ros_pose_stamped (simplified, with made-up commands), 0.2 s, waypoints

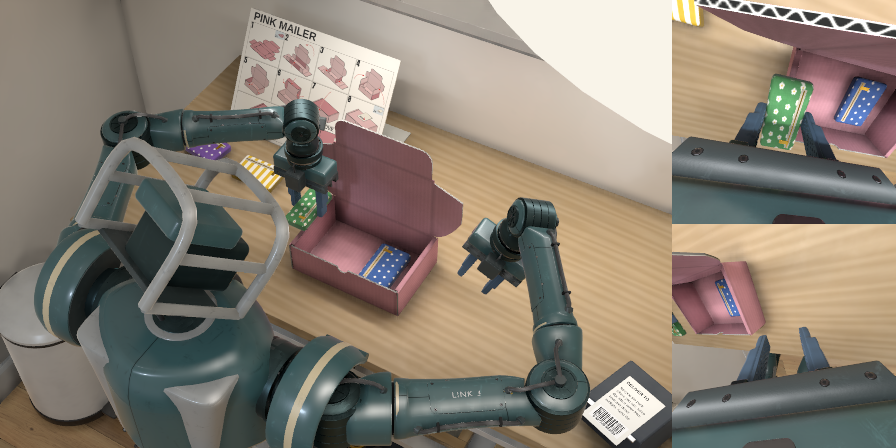R 476 -248 910, -1 40 -92, 0 -92 -40, 40. L 508 116 876, 0 0 -100, 0 -100 0, 47. Base. Camera -612 -713 2340, 56 38 -74, 52 -85 -5
right_pose: {position: {x: 0.4756, y: -0.2478, z: 0.9102}, orientation: {x: -0.979, y: -0.003, z: 0.005, w: 0.206}}
right_gripper: {position: 0.0402}
left_pose: {position: {x: 0.5083, y: 0.1156, z: 0.8763}, orientation: {x: 1.000, y: -0.001, z: -0.001, w: 0.000}}
left_gripper: {position: 0.0466}
base: {forward: 0.0000, left: 0.0000, turn_left: 0.000}

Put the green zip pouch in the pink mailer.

right_pose: {position: {x: 0.4754, y: -0.2480, z: 0.9102}, orientation: {x: -0.979, y: -0.001, z: 0.003, w: 0.203}}
left_pose: {position: {x: 0.5169, y: 0.0474, z: 0.7866}, orientation: {x: 1.000, y: 0.000, z: 0.000, w: 0.002}}
left_gripper: {position: 0.0437}
base: {forward: -0.0002, left: -0.0002, turn_left: 0.000}
